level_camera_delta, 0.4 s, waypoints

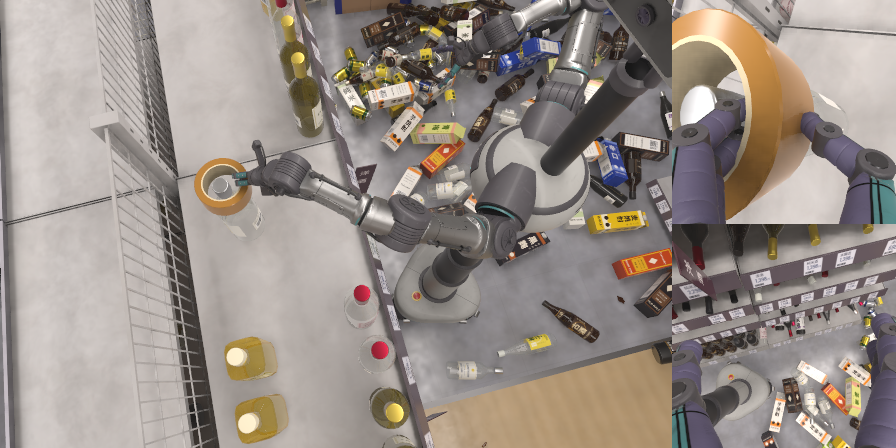R 213 1023 737, -66 75 3, -4 -8 100, 83, tips 0 -50 96, 8 49 97, -8 49 97. L -228 900 395, -65 70 29, 75 52 42, 14, tips 0 13 95, 8 -15 97, -8 -10 96. Camera 2560, -4 95 31, 100 4 0

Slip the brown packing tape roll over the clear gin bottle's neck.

R500500500 L499546499500500498486t500479488i500518492m500517492
